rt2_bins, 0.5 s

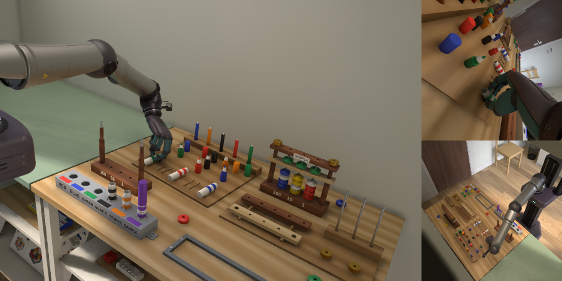R 630 62 29, -37 0 -93, -3 -100 1, 14, tips 15 34 123, 23 64 125, 5 63 125, -10 41 62, -21 39 57. Base. Camera -161 -701 616, 75 51 -42, 60 -79 11

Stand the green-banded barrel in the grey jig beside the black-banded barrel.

0 83 121 164 103 72 110 254 125 115 136 128 134 130 129 134 131 128 128 126 128 128 126 128 128 128
